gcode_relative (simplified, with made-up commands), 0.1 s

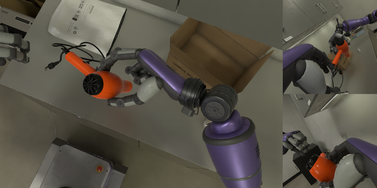R 600 -167 359, -50 73 -46, 78 61 11, 79, tips 26 30 217, 41 137 219, 10 133 219, -17 75 98, -39 73 89. L 556 142 402, 29 -30 -91, -42 81 -40, 70, tips 26 -33 217, 42 -130 219, 11 -130 219, -17 -71 116, -37 -68 104. Camera 419 -345 1129, 24 9 -97, 37 -93 0

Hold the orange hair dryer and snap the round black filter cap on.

T1 G91 G1 X-1.9 Y-9.4 Z20.7 A0.1 B-0.5 C-1.0 S63.6
T2 G91 G1 X0.7 Y0.4 Z-0.1 A0.0 B0.0 C0.0 S70.1
